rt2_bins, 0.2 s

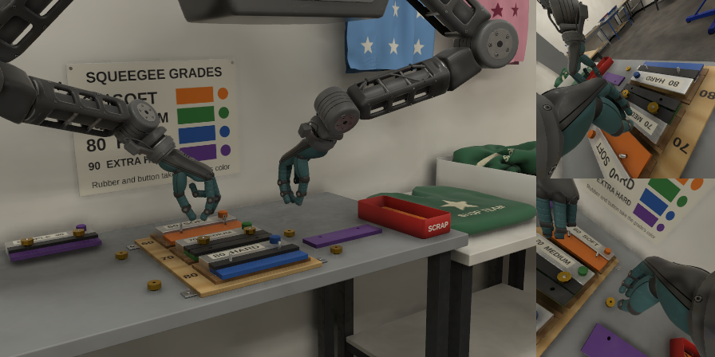R 174 -150 939, 0 6 -100, 100 4 0, 13, tips 15 33 124, 23 61 126, 7 61 125, -10 40 66. L 225 59 931, -1 -5 -100, 53 85 -5, 8, tips 16 -36 123, 23 -58 125, 7 -59 125, -10 -40 65. Base. Camera -773 578 1236, 80 -56 -21, -58 -82 -3

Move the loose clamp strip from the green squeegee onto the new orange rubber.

0 120 137 126 131 128 124 220 128 128 128 128 128 128 128 128 128 128 128 128 116 139 127 125 133 198 219 128 128 128 128 127 128 128 128 128 128 128 129 128 128 128
